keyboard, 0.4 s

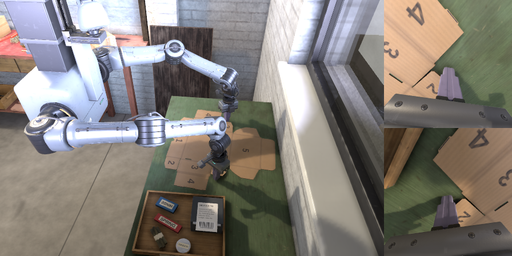R 107 980 770, -1 100 -2, -68 1 74, 0. L 189 979 1169, 0 100 1, 92 0 40, 0. Base. Camera 1000, 0 67 74, 100 0 0

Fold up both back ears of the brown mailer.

R> r11 w1 L> r11 s1
